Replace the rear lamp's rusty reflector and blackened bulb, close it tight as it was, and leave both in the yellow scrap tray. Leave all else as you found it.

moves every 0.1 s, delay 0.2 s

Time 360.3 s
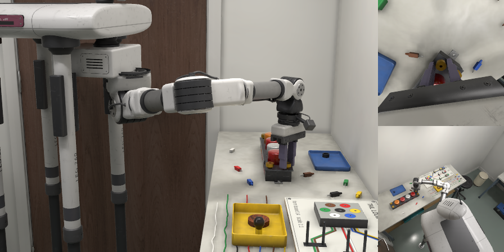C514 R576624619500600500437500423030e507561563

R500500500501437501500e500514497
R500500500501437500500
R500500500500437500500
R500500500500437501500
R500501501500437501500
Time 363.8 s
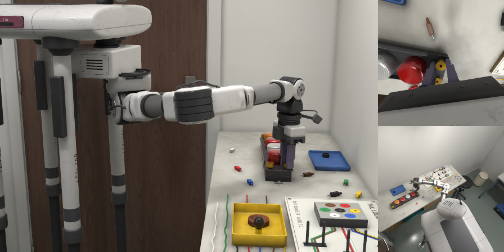C514 R576624619500600500522500402023e508566562

R500500500499563499500
R500500500499563499500
R500500500500564499500
R500500500500564499500
R500500500500563499500
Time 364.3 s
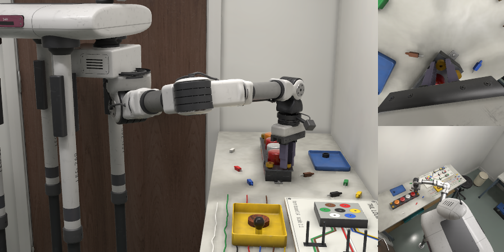C514 R576624619500600500430500429023e507561563

R500500500500559499510
R500499500500539499507
hold
hold
hold
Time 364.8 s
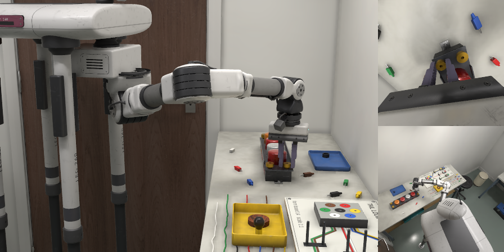C514 R576625619500600500405500531023e506554565

hold
hold
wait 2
R500501500500476501500
R500501500500451501500
R500501500500438501500e502518495
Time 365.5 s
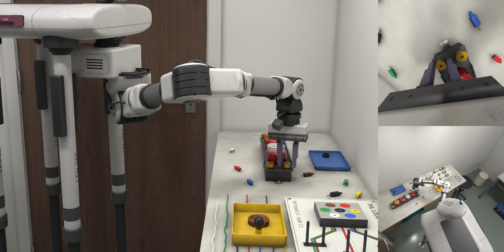C514 R576624619500600500406500533030e506554565

R500500500500437500500
R500500501500437501500
R500500500500437501500
R500500501500437501500
R500500500501437501500
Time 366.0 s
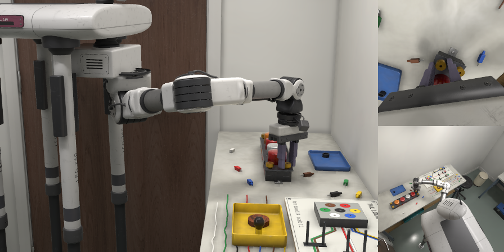C514 R576624619500600500421500439030e507561563

R500500500501437501500
R500500500500437500500e501513498
R500501500500437500500
R500501500500437501500
R500500500500437501500
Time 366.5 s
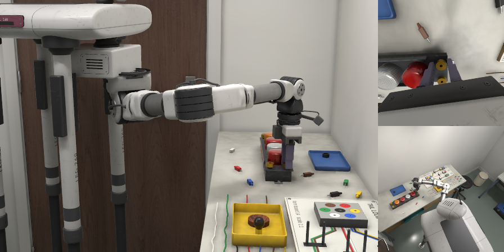C514 R576624619500600500520500402030e508566562

R500500500501437501500
R500500500501437501500
R500500500500437501500
R500500501500437501500e501510499
R500500500500437501500
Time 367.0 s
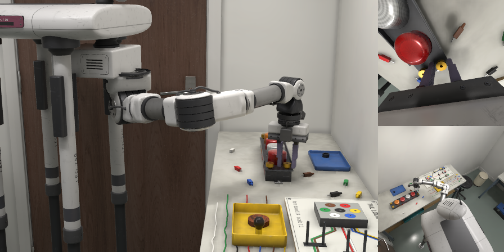C514 R576624619500600500597500475030e508571562

R500500500501437501500
R500500500500437501500
R500500500500437501500
R500500501500437501500
R500500500501437501500
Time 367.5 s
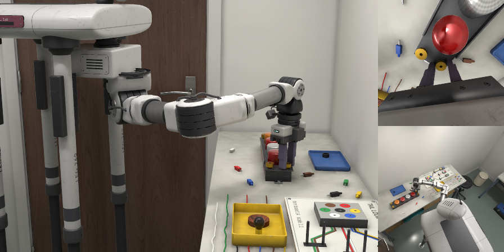C514 R576624619500600500565500576030e509575562

R500500500501441501490
R500501500500462500500
R500500500500489500500e500503500
R500500501500522500500
R500500501500548500494
